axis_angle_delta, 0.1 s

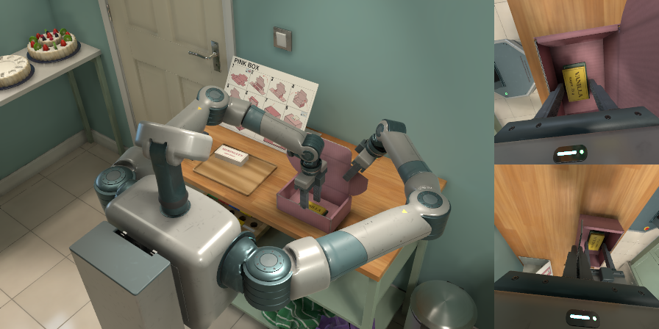R 720 -94 155, -1 47 -88, -100 1 1, 3. L 637 -5 38, 5 0 -100, 100 -1 5, 65. Base. Camera -467 -660 1301, 59 49 -64, 61 -79 -5

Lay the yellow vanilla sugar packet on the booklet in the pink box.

right position: 0.0 0.0 0.0; rotation: 0.07 -0.90 -0.42 0.2; gripper: 0.0
left position: -0.1 1.1 6.1; rotation: 0.03 -0.85 -0.53 0.1
base: 0.0 0.0 0.0
